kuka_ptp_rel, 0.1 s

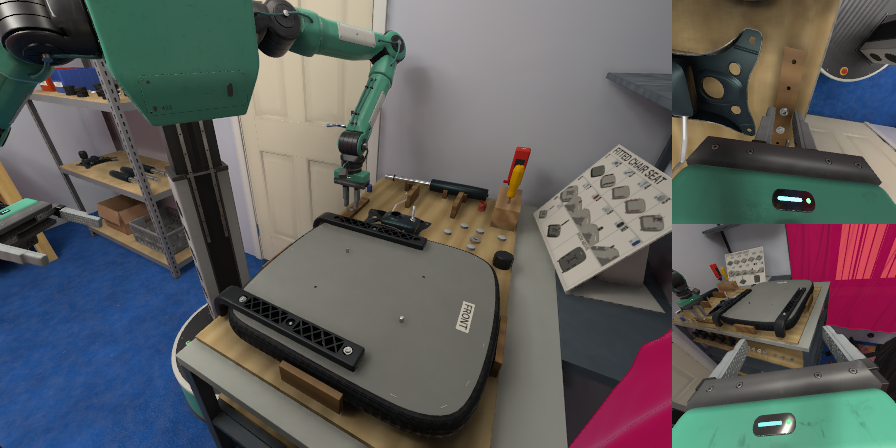R joints -56 30 27 129 -62 48 -89, 291 -316 229, 63 73 -26, 76 -65 -1, 110. L joints 27 83 -90 129 36 -51 -1, 227 395 55, 0 0 -100, -92 -40 0, 26. Torso joints 806. Base. Camera 947 -195 523, -70 51 -51, 59 80 -1

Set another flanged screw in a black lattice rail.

R: PTP_REL {A1 -0.02, A2 0.03, A3 0.04, A4 0.05, A5 0.01, A6 -0.02, A7 0.06}
L: PTP_REL {A1 3.20, A2 -0.35, A3 -3.69, A4 -0.47, A5 -0.35, A6 0.52, A7 0.62}
